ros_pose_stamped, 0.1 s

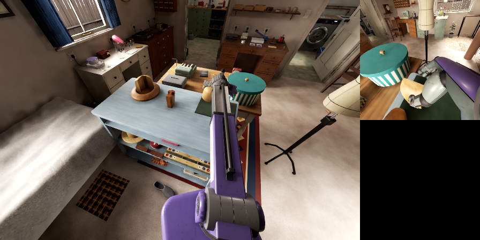R 754 -372 176, 61 -23 -76, -47 -88 -10, 63, tips 15 8 123, 21 86 123, 4 86 123, -13 87 120, -28 88 105. Base. Head -12 49. Camera 33 154 754, 65 -13 -75, -20 -98 0
pose: {position: {x: 0.7538, y: -0.3721, z: 0.1755}, orientation: {x: 0.906, y: -0.243, z: 0.345, w: 0.035}}
gripper: {position: 0.0625}
thumb: {thumb_x: 0.0145, thumb_y: 0.0084, thumb_z: 0.1225}
index: {index_x: 0.0211, index_y: 0.0859, index_z: 0.1232}
middle: {middle_x: 0.0042, middle_y: 0.0860, middle_z: 0.1228}
ring: {ring_x: -0.0126, ring_y: 0.0866, ring_z: 0.1197}
little: {little_x: -0.0280, little_y: 0.0876, little_z: 0.1048}
base: {forward: 0.0000, left: 0.0000, turn_left: 0.000}
head: {pan: -0.201, tilt: 0.849}

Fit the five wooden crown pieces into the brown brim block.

pose: {position: {x: 0.7625, y: -0.3756, z: 0.1497}, orientation: {x: 0.906, y: -0.243, z: 0.344, w: 0.035}}
gripper: {position: 0.0626}
thumb: {thumb_x: 0.0146, thumb_y: 0.0082, thumb_z: 0.1225}
index: {index_x: 0.0210, index_y: 0.0856, index_z: 0.1234}
middle: {middle_x: 0.0043, middle_y: 0.0857, middle_z: 0.1229}
ring: {ring_x: -0.0126, ring_y: 0.0863, ring_z: 0.1197}
little: {little_x: -0.0280, little_y: 0.0873, little_z: 0.1049}
base: {forward: 0.0000, left: -0.0001, turn_left: 0.000}
